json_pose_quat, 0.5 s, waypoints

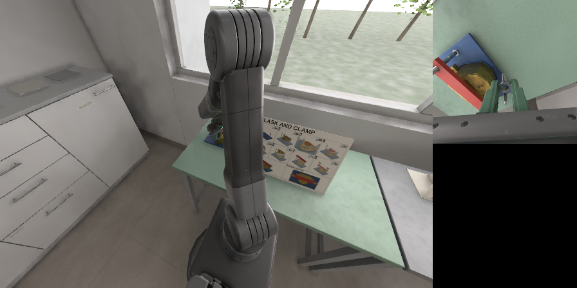R 442 278 995, 16 16 -98, -88 48 -7, 19. Base. Camera -97 34 1563, 62 29 -73, 42 -91 0
{"arm": {"position": [0.442, 0.278, 0.995], "rotation": [0.108, -0.510, 0.853, 0.027], "gripper": 0.019}, "base": [0.000, 0.000, 0.000]}

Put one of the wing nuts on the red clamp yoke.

{"arm": {"position": [0.528, 0.359, 1.012], "rotation": [0.019, -0.681, 0.732, 0.000], "gripper": 0.000}}
